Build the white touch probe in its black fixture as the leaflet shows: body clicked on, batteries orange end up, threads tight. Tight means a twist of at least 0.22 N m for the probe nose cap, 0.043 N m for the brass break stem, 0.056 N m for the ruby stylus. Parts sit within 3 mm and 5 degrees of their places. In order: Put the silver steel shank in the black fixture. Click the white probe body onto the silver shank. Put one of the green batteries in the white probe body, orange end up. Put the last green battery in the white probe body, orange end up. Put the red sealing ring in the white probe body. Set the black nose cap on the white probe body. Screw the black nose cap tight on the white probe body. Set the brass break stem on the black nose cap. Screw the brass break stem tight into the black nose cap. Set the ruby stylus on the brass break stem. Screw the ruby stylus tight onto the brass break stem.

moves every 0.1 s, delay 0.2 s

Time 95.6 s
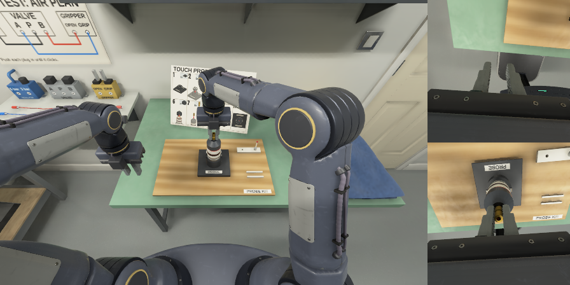C548 R503625367500600500599500490012e541545302 L438625329500600500600500501025e424535259 E500549

R501500499500556501500e483499493
R500500499500555500500
R500500500500555500500
R501500500501555500500
R501500499501556500500
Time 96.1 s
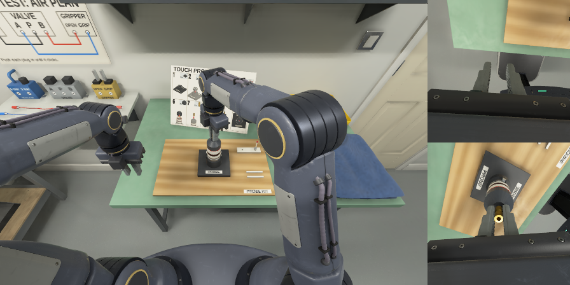C548 R503625367500600500541500409012e533544298 L438626329500600500600500501025e424535259 E500549

R501500499500556500500
R500500499500556500500
R500500499500555499500
R500500499500552500500
R501500499500532500500
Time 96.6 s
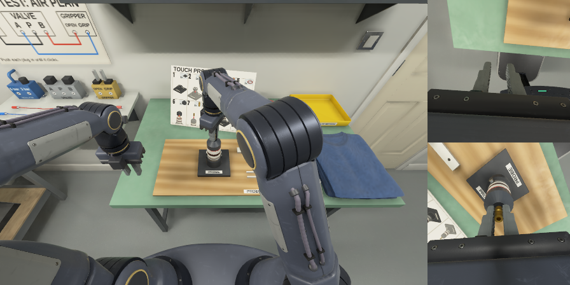C548 R503625367500600500441500419012e525545294 L438626329500600500600500501025e424535259 E500549

R501500499500512500500
hold
hold
R501500499500500500514
R501500499500500500510
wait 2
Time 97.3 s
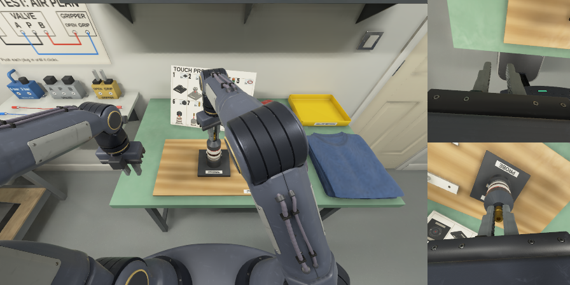C548 R503625367500600500415500448012e520547293 L438626329500600500600500501025e424535259 E500549

hold
hold
R501499499500486500500
R501499499500463500500
R501499499500446500500
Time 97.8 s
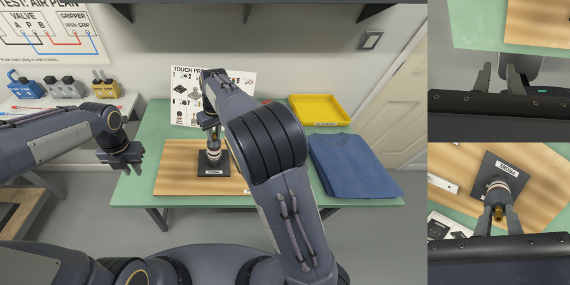C548 R503625367500600500416500445022e520547293 L438626329500600500600500501025e424535259 E500549

R501499499500441500500
R501499499500441501500
R501499499500440501500
R501499499500439500500
R500499499500440500500
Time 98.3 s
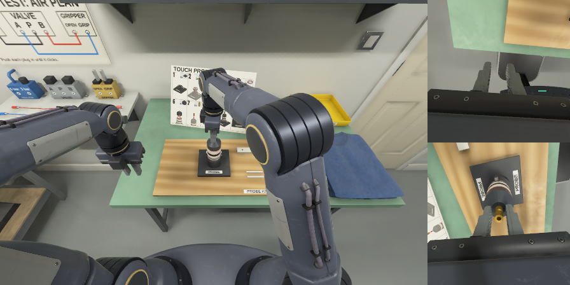C548 R503625367500600500502500400022e528545296 L438626329500600500600500501025e424535259 E500549

R500499499500440500500
R501500499500441500500
R501500499500440501500
R501499499500440501500
R501499499500441500500
